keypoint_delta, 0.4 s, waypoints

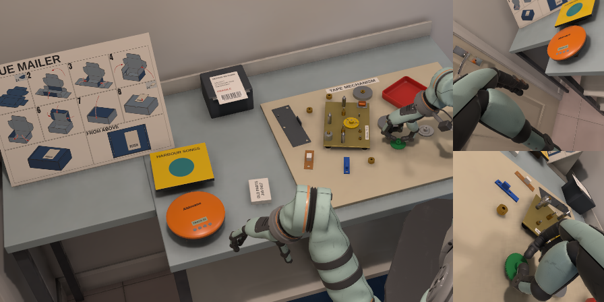R 325 1194 1171, -2 100 -1, -96 -2 26, 4, tips 15 26 91, 16 48 92, 6 37 53. L -16 1028 740, 0 100 0, 92 0 -40, 81, tips 13 10 103, 18 -89 104, 3 -89 105. Base. Camera 1222, -6 71 70, 100 8 0

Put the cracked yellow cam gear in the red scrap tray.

R467458521529501504477500500t497483501i497521499m500499506 L500500500500500500500500500 B500500500
